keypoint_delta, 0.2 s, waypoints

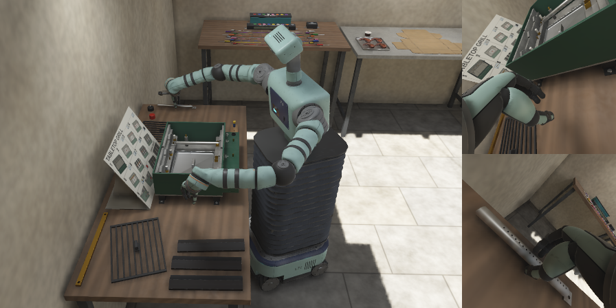R -323 1159 2074, 0 100 0, 7 0 100, 27, tips 12 20 105, 17 59 105, 3 60 105. L -149 1044 1118, 1 100 0, 63 0 -78, 27, tips 13 -19 105, 18 -59 106, 4 -59 105. Base. Camera 1176, 1 59 81, 100 -1 0

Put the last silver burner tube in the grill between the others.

R501503500500500507498500494t501507500i500496500m501495500 L501500501501500494496500501t500500500i500500500m500500500 B500500500
